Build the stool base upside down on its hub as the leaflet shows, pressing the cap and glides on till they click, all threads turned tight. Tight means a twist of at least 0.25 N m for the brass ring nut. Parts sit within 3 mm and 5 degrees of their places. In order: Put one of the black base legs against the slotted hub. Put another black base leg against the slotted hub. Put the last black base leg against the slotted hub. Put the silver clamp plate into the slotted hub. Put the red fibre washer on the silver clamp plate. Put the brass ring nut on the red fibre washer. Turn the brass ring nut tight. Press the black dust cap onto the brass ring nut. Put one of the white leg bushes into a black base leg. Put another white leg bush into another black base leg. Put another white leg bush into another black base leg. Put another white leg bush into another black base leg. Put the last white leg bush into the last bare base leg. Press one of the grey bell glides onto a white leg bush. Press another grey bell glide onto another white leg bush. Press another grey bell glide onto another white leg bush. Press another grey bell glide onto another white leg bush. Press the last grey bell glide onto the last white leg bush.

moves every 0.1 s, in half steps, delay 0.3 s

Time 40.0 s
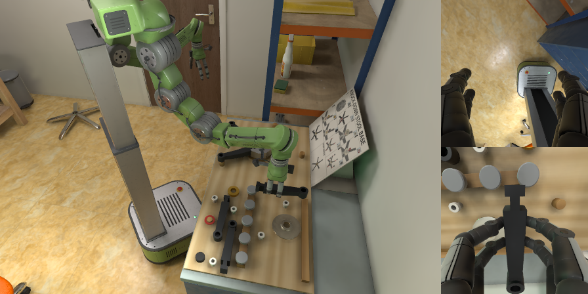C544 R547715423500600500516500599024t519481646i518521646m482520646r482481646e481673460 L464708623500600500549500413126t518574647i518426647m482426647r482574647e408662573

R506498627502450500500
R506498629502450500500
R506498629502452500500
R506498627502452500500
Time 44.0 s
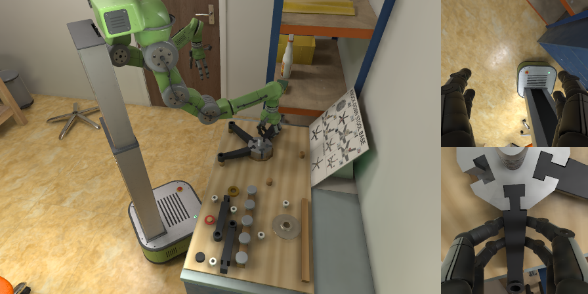C544 R555736516500600500414500551024t519481646i518521646m482519646r482481646e482678490 L464708623500600500549500413126t518574647i518426647m482426647r482574647e408662573

hold
Rt500523490i499465483m499467482r499532485
Rt500507498i500489497m500489497r500510497
Rt500499500i500500501m500500501r500499500
Rt500499500i500501500m500501500r500499500
Rt500498500i500501500m500501500r500499500
R500496498i500501499m500501499r500499499
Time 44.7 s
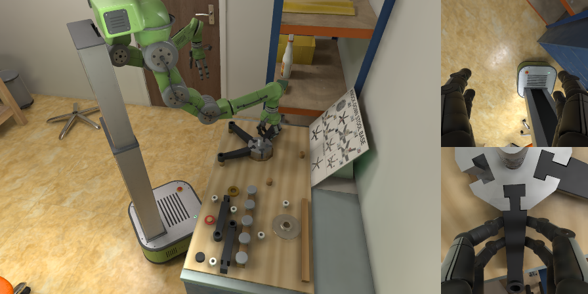C544 R555736516500600500414500551028t519479647i518523647m482521647r482479646e482678490 L464708623500600500549500413126t518574647i518426647m482426647r482574647e408662573

R498474498t500494500i500505500m500505500r500494500
R495446495500504500500t500489500i500512500m500513500r500488500
R483426472500520500500t499484500i500516500m500517500r500483501
R467420446498538502500t499486500m500514500r500485501
R453436420499556504500r500490500
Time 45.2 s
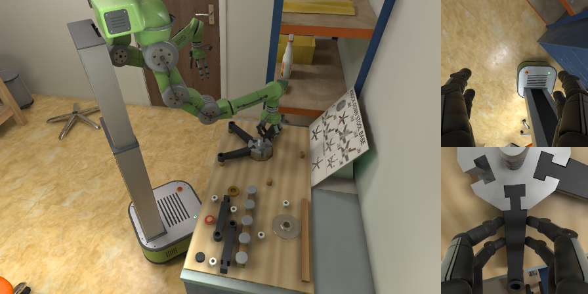C544 R555733516501600501414500551035t519475647i518526647m482525646r482476646e482678490 L464708623500600500549500413126t518574647i518426647m482426647r482574647e408662573

R444460402499568504500t500496500
R441484394499574504500
R440496392497578505500
R440502390497578507500
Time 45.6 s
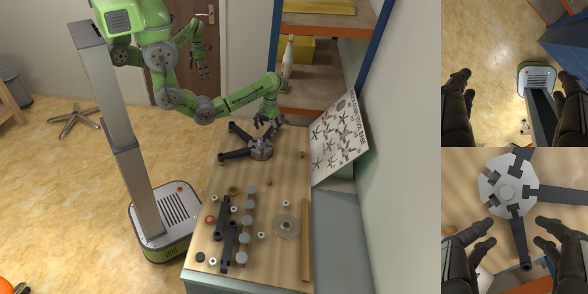C544 R547718503500600500435500576065t518460647i518540647m482540647r482460647e473677484 L464708623500600500549500413126t518574647i518426647m482426647r482574647e408662573

R440502390499578506500
R438502392499578506500
R438502390499578506500
R438500390499576504500
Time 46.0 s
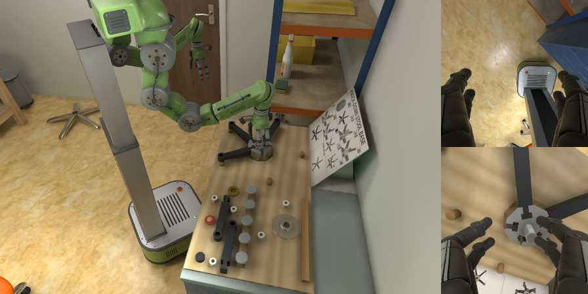C544 R534717480498600501487499599066t518459647i518541647m482541646r482458647e461679478 L464708623500600500549500413126t518574647i518426647m482426647r482574647e408662573

R436502391499576504500
R438502390499578504500
R438502390501578504500
R438500390501578504500
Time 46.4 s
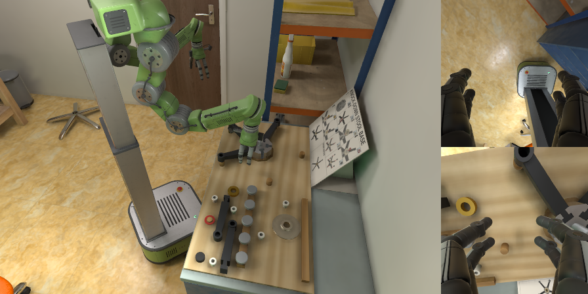C544 R521717456497600503543499590066t518459647i518541647m482541646r482458647e453679476 L464708623500600500549500413126t518574647i518426647m482426647r482574647e408662573

R436502391501578504500
R436504391501576504500
R439512396501574504500
R447528411500564502500
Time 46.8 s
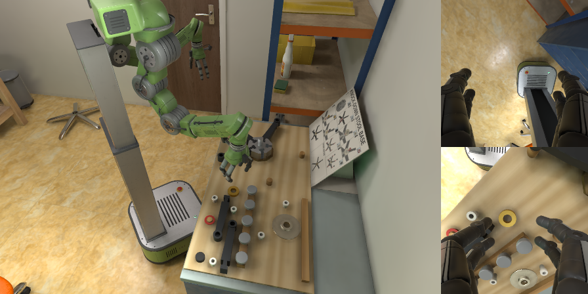C544 R508717433497600507586499551066t518459647i518541647m482541646r482458647e452678473 L464708623500600500549500413126t518574647i518426647m482426647r482574647e408662573

R459542434500548500500
R476544461500528500500
R489536483498510502500
R495520497
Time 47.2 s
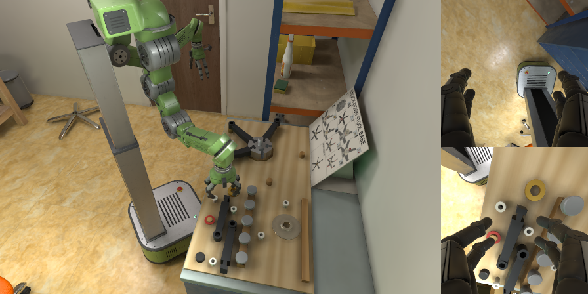C544 R496722413500600510600499504066t518459647i518541647m482541646r482458647e454682467 L464708623500600500549500413126t518574647i518426647m482426647r482574647e408662573

hold
hold
hold
hold
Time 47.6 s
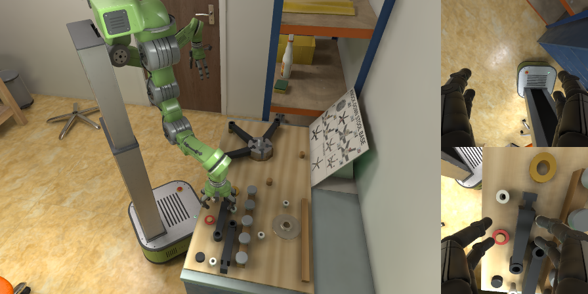C544 R494728409500600510600500496066t518459647i518541647m482541646r482458647e454685466 L464708623500600500549500413126t518574647i518426647m482426647r482574647e408662573

hold
hold
R498502500
hold
hold
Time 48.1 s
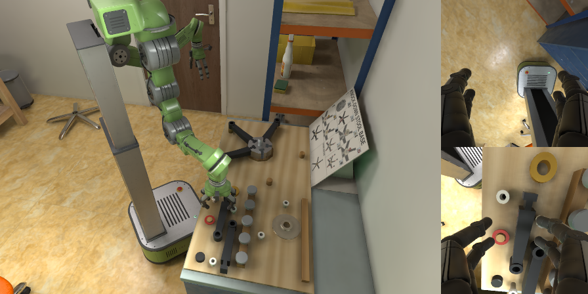C544 R494728409500600509600500496066t518459647i518541647m482541646r482458647e454685466 L464708623500600500549500413126t518574647i518426647m482426647r482574647e408662573

hold
R502502502500504498500t500506500i500494500m500494500r500506500
R507508503500506498500t500511500i500489500m500489500r500511500
R505520505t500508499i500488499m500488499r500512499
R501532504500502500500t500501500i500499500m500499500r500501500
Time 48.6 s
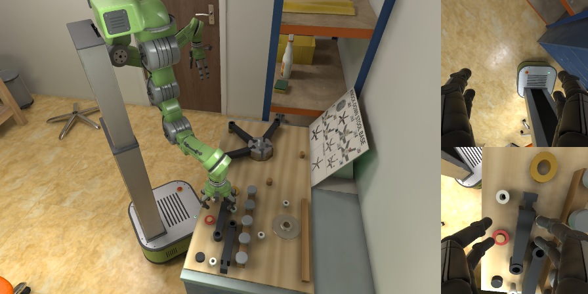C544 R494728410500600509600500495066t518459647i518541647m482541646r482459647e454685466 L464708623500600500549500413126t518574647i518426647m482426647r482574647e408662573

R498536502t500502500i500498500m500498500r500502500
R499532504t500511498i500486497m500486497r500514497
R495528505t500522494i500470492m500470491r500530491
R490528504t500524492i500466489m500466487r500534487
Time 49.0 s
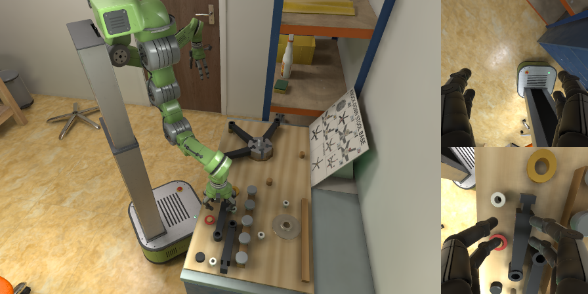C544 R496734410501600509600500493049t518467646i518532646m482532646r482468646e453687467 L464708623500600500549500413126t518574647i518426647m482426647r482574647e408662573

Rt500492502i500509505m500511503r500489503
Rt500483505m500514504r500484505
Ri500524508m500516505r500481506
Ri500527509m500511502r500490502
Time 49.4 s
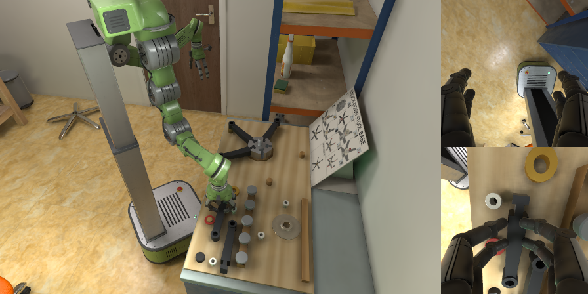C544 R496736411503600508600498492000t518489640i518505637m482520643r482484642e453688468 L464708624500600500549500413126t518574647i518426647m482426647r482574647e408662573

R498516502t500502500i500514509m500497500r500504500
Rt500509500i500509508m500487499r500513499
Rt500511500r500513499
Rt500511500i500508507m500487499r500513499
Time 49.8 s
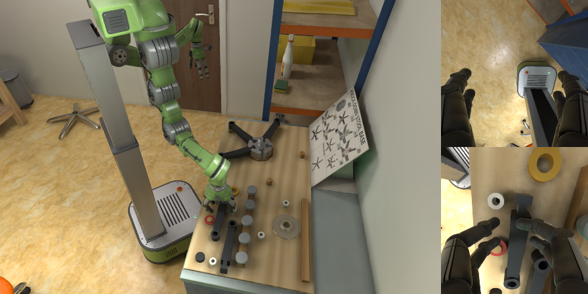C544 R495736411502600509600498493025t518470646i518511639m482535648r482467647e453688468 L463708624500600500549500413126t518574647i518426647m482426647r482574647e408662573

Rt500504500i500509508m500499499r500505500
Rt500504500i500509508r500499500
Ri500509508r500500499
Rt500505499i500507506m500491498r500510497
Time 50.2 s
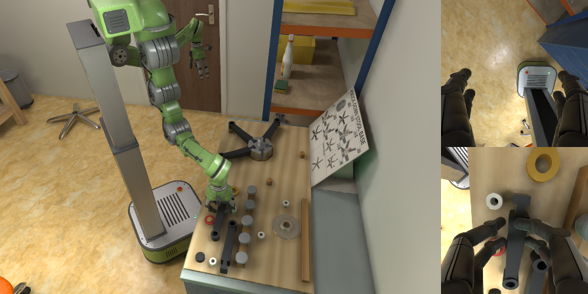C544 R496736411502600509600499492008t518483646i518507638m482523647r482480647e453688467 L464708624500600500549500413126t518574647i518426647m482426647r482574647e408662573

Rt500517492i500491499m500473490r500528488
Rt500527485i500477489m500459479r500541477
Rt500528483i500474486m500457475r500543473
Rt500522487i500486493m500457477r500538477
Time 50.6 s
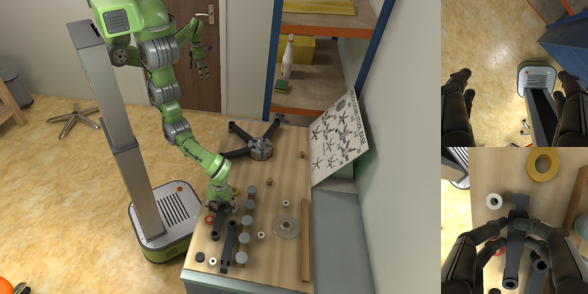C544 R496736411502600509600499492006t518484647i518507639m482523646r482480646e453688467 L464708624500600500549500413126t518574647i518426647m482426647r482574647e408662573

Rt500520489m500459480r500535481
Ri500488494m500461481r500532483
Rt500519490i500489495r500531484
Rt500518490i500490495m500462482r500530484
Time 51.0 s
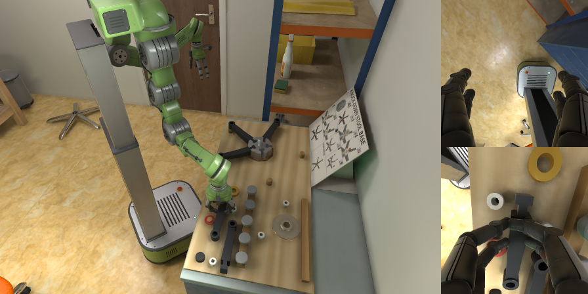C544 R496736411502600508600499493000t519489644i518498637m482524646r482484645e453688468 L464708624500600500549500413126t518574647i518426647m482426647r482574647e408662573

Rt500518491m500463483r500530485
Rt500514494i500493497m500471489r500523490
R498506500t500505498i500497499m500489497r500508497
R500502500t500499500i500501500m500500501r500499500
R500500500m500501500
R498494500t500499499i500502500m500501500r500499500
R498472500t500498500i500503501m500502500r500499500
R498450498t500493500i500510503m500505499r500495500
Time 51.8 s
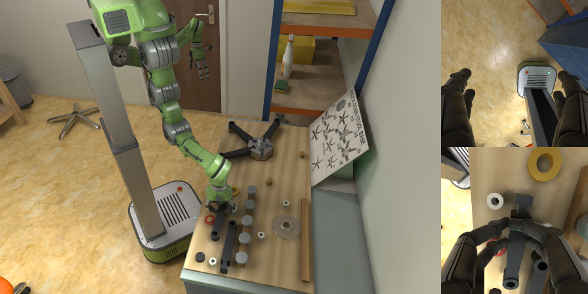C544 R496736411501600509600500492000t519487645i518499637m482526647r482482646e453688468 L464708623500600500549500413126t518574647i518426647m482426647r482574647e408662573

R497458496t500486502i500523507m500510500r500488501
R495476497t500481502i500530508m500515500r500483501
R497490496t500480502i500531506m500516501r500482501
Ri500521503m500510500r500487500
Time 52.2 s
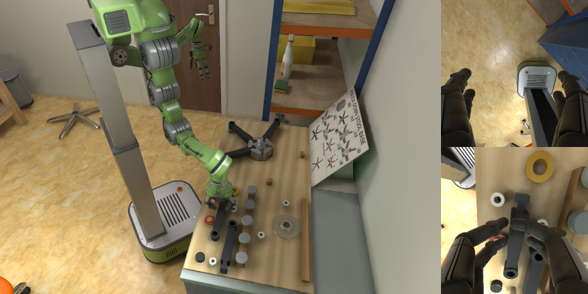C544 R496729410501600509600499493013t519480645i518508640m482531646r482477646e454686467 L464708623500600500549500413126t518574647i518426647m482426647r482574647e408662573

Ri500512501m500504500
R498500500t500497500i500506500m500499500
R496500501500504498500t500503500i500496500m500498500r500503500
R494506503497518484500t500509500i500489500m500492500r500510500
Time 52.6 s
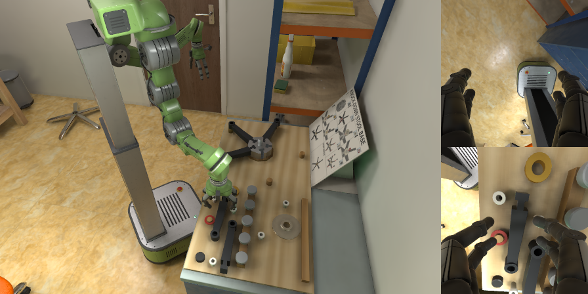C544 R496728410501600509600500492062t519460647i518538647m482545647r482460647e454685466 L464708623500600500549500413126t518574647i518426647m482426647r482574647e408662573

R495516505496532472500t500512500i500488500m500489500r500512500
R499526504497524480500t500505500i500495500m500488500r500510500
R503532504501510492500t500505500i500496500m500489500r500505500
R505536503m500494500r500503500
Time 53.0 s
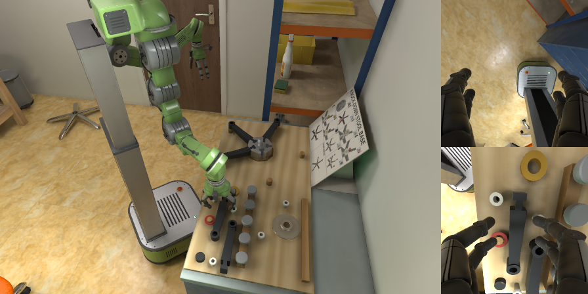C544 R495729410512599506597489480048t519468647i518531647m482538647r482467647e451688470 L464708623500600500549500413126t518574647i518426647m482426647r482574647e408662573

R505534503t500503499i500497499m500497499r500503499
R502522502i500499500m500498500r500501500
R500510500
Rm500499500
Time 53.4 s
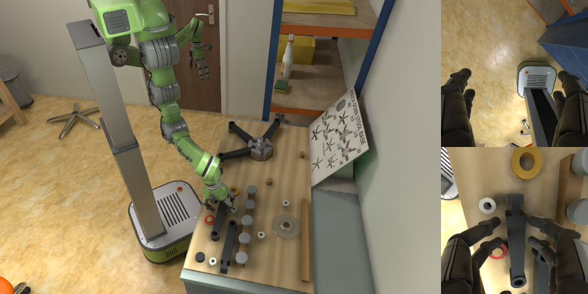C544 R497737411516599506596486476039t519472647i518528647m482529647r482472646e449690472 L464708623500600500549500413126t518574647i518426647m482426647r482574647e408662573

hold
hold
R496500501498500500500t500505501i500494500m500494500r500505500
Rt500510500i500489500m500489500r500511500
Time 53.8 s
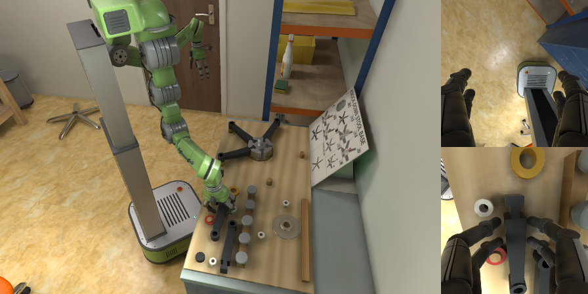C544 R497738411516599506596486476039t519473646i518527647m482527647r482473647e449690473 L464708623500600500549500413126t518574647i518426647m482426647r482574647e408662573

Rt500511500i500489500m500489500r500512500
Rt500505498i500491497m500491497r500509497
Rt500517492i500474487m500474487r500524488
Rt500528484i500459475m500460475r500538476
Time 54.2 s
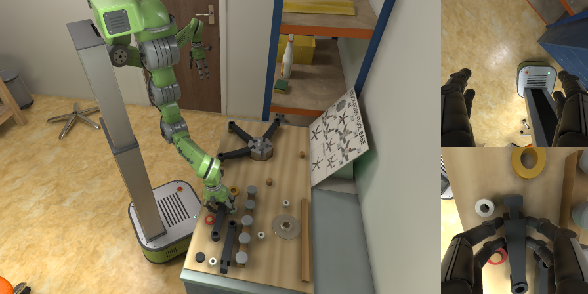C544 R497738411516599505596486476028t519478647i518522648m482522648r482479647e449690473 L464708623500600500549500413126t518574647i518426647m482426647r482574647e408662573

Rt500531484i500459475m500459475r500541475
Ri500461477m500461477
hold
hold
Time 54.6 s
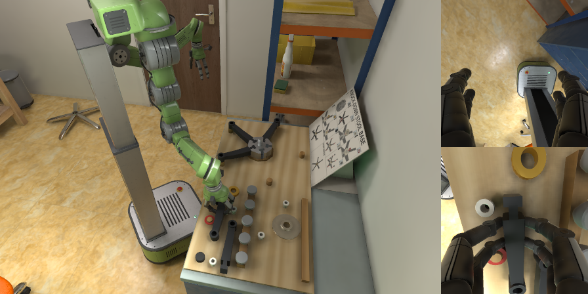C544 R497739411516599506596486476025t519479646i518520645m482519645r482480646e449690473 L464708623500600500549500413126t518574647i518426647m482426647r482574647e408662573

R498496500
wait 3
R498472500
R501442504500498500500
R513418518500488500500
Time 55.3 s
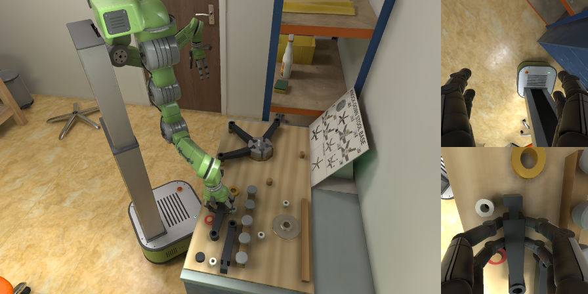C544 R497738411516599505596486476025t519479646i518520645m482519645r482480646e449690473 L464708623500600500549500413126t518574647i518426647m482426647r482574647e408662573

R530408538498476502500
R552418561498464502500
R567436580498456502500
R575458591496448503500
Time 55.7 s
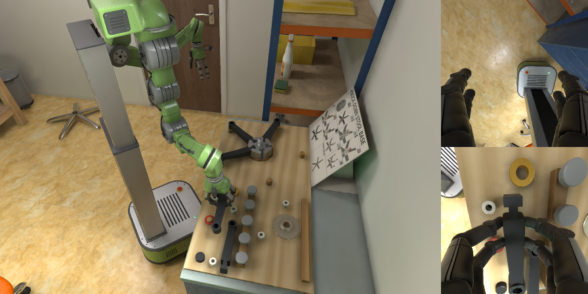C544 R500723415515599506598486484025t519479646i518520645m482519645r482480646e451687471 L464708623500600500549500413126t518574647i518426647m482426647r482574647e408662573

R576478595496446501500
R576490597498444500500
R577496599498444500500
R577498599498444498500
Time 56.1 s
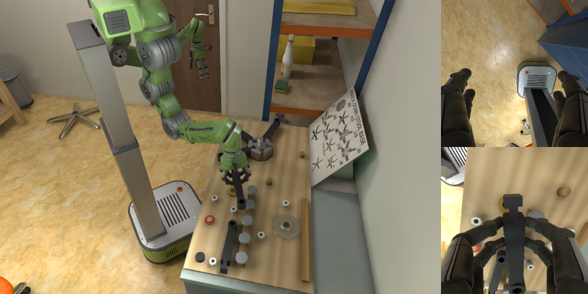C544 R516713433510599507597489521025t519479646i518520645m482519645r482480646e454682472 L464708623500600500549500413126t518574647i518426647m482426647r482574647e408662573

R575498600498444498500
R575496600498444498500
R575496600497444496500
R575498602497444496500
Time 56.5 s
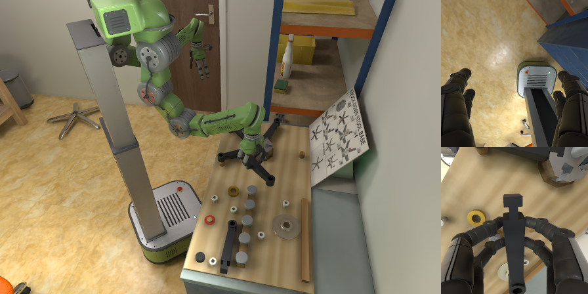C544 R533713454506600508580491559025t519479646i518520645m482519645r482480646e462680472 L464708623500600500549500413126t518574647i518426647m482426647r482574647e408662573

R575498602497444496500
R573500600497446494500
R570508594497448494500
R552532571499460496500
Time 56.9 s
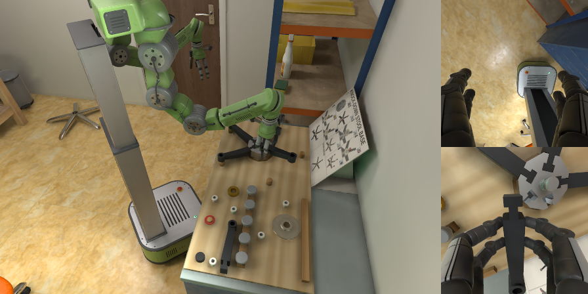C544 R550713476503600507549493587025t519479646i518520645m482519645r482480646e476678476 L464708623500600500549500413126t518574647i518426647m482426647r482574647e408662573

R531552544501476496500
R511552520501488496500
R501538506
R498518498
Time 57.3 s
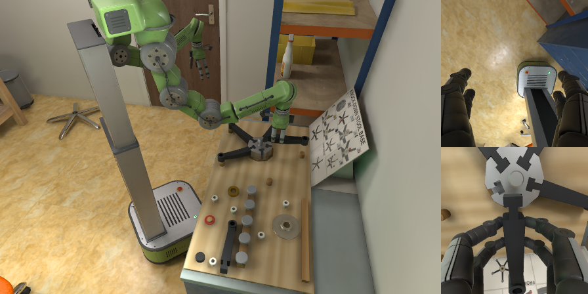C544 R562720491502600506522494597025t519479646i518520645m482519645r482480646e486677481 L464708624500600500549500413126t518574647i518426647m482426647r482574647e408662573

R498504498
hold
hold
hold
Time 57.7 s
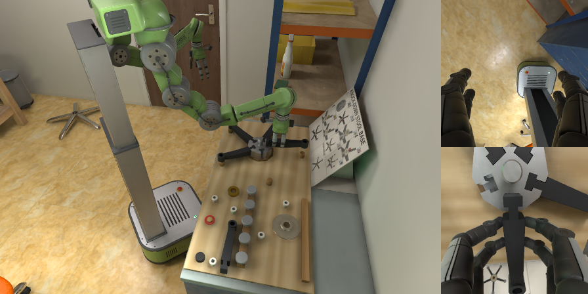C544 R562726492503600507520493598025t519479646i518520645m482519645r482480646e485679481 L464708623500600500549500413126t518574647i518426647m482426647r482574647e408662573

R498500500t499530484m500462479r500541475
R498502500
R496504501
R496506501
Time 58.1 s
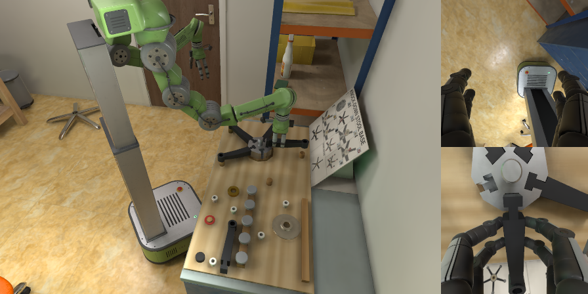C544 R563726492503600507520493598025t519479646i518520645m482519645r482480646e485679481 L464708623500600500549500413126t518574647i518426647m482426647r482574647e408662573

R498508500
R500508500
R498508500
R498508498
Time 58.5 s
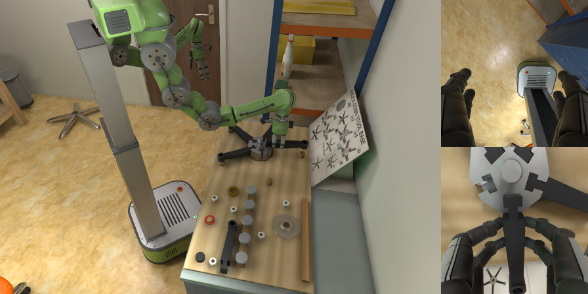C544 R563728492503600507520493598025t518479646i518520645m482520645r482480646e485679481 L464708623500600500549500413126t518574647i518426647m482426647r482574647e408662573

R498508498500502498500
R498508498
R498508500
R498508500
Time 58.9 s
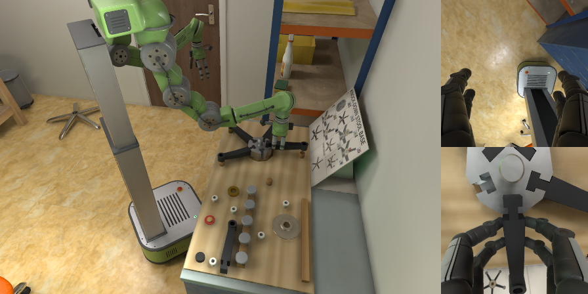C544 R563730492503600507521493598025t518479646i518520645m482520645r482480646e484680481 L464708623500600500549500413126t518574647i518426647m482426647r482574647e408662573

R498508498500502500500
R498508498500504500500
R498508498500504498500
R496508499500506498500
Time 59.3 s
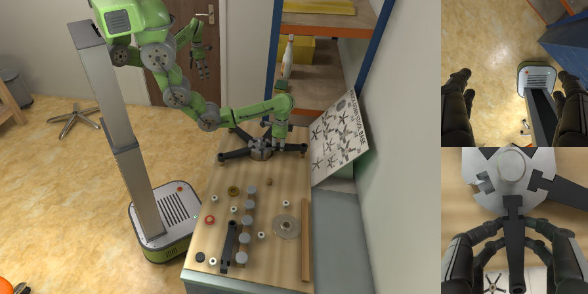C544 R563733492504600507522493597025t518479646i518520645m482520645r482480646e484680481 L464708623500600500549500413126t518574647i518426647m482426647r482574647e408662573

R496510499
R498510498
R498508498
hold
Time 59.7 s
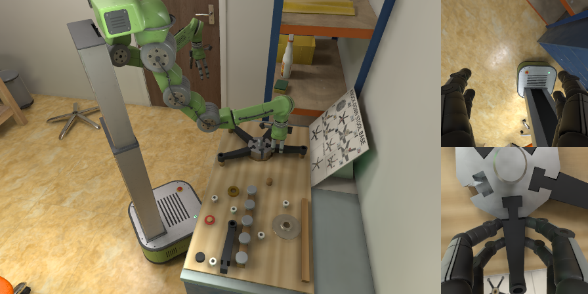C544 R562735492504600506525493597025t518479646i518519645m482520645r482480646e483681481 L464708623500600500549500413126t518574647i518426647m482426647r482574647e408662573

hold
R498500500500500500500t500521491i500473488m500473488r500529486
Rt500505498i500493498m500493498r500507498
Rt500499500i500501500m500501500r500499500
R496502501
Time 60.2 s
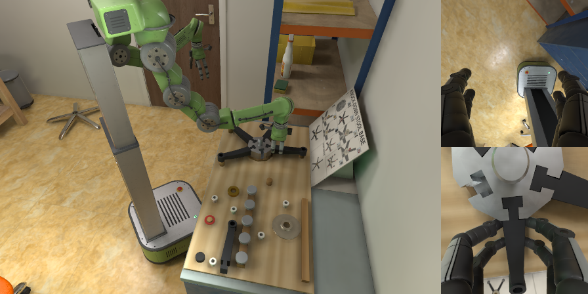C544 R563736491504600506525493596025t518479645i518520645m482520645r482480646e483681481 L464708623500600500549500413126t518574647i518426647m482426647r482574647e408662573

hold
R498496500
R498472500
R495446495500498500500i500498500m500498500r500502500
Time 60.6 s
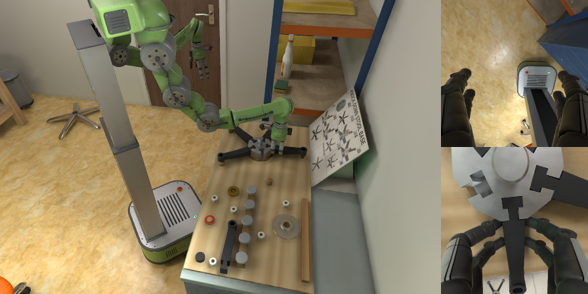C544 R562736491504600506525493597029t518476646i518522645m482522646r482478646e483681481 L464708623500600500549500413126t518574647i518426647m482426647r482574647e408662573

R484428464500490500500
R471428432500480502500i500499500m500500501r500499500
R459450405501470504500i500502500m500502500
R452478390501464504500t500499501i500503501m500503501r500497501
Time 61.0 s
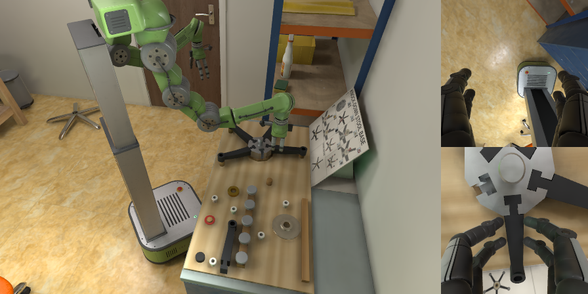C544 R561727489504600507522493597027t518477646i518521645m482521646r482479646e483680480 L464708623500600500549500413126t518574647i518426647m482426647r482574647e408662573

R451494382501462504500i500503501
R451498382501462504500
R451500382501462504500m500501500r500499500
R449500381499462504500i500501500
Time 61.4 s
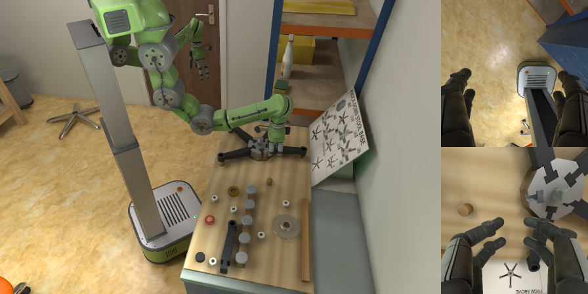C544 R551720467501600508498492600030t518476646i518523646m482523646r482477647e478679473 L464708623500600500549500413126t518574647i518426647m482426647r482574647e408662573

R449498383499462504500m500501500
R449498383499462504500
R447500383499462504500
R447500381499462504500
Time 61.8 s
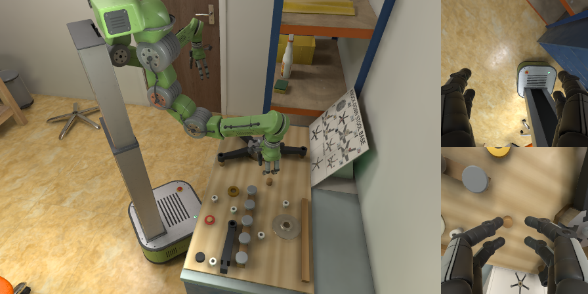C544 R541720441496600509470490595031t518476647i518524646m482524647r482476647e474676466 L464708623500600500549500413126t518574647i518426647m482426647r482574647e408662573

R449498381497460505500
R449498383497462505500
R449498383497462505500
R449498383496462503500
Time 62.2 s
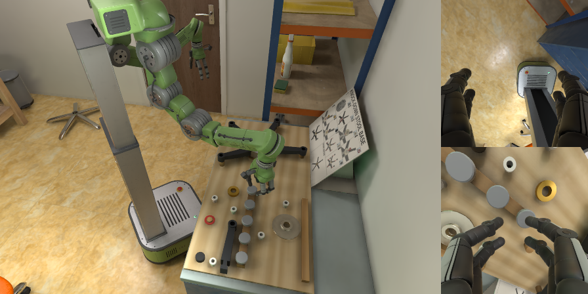C544 R530720416491599508445489582032t518476647i518524646m482524647r482476647e474671457 L464708623500600500549500413126t518574647i518426647m482426647r482574647e408662573

R447498383496462503500
R447498385496462503500
R447498383496462503500
R447496383496460503500
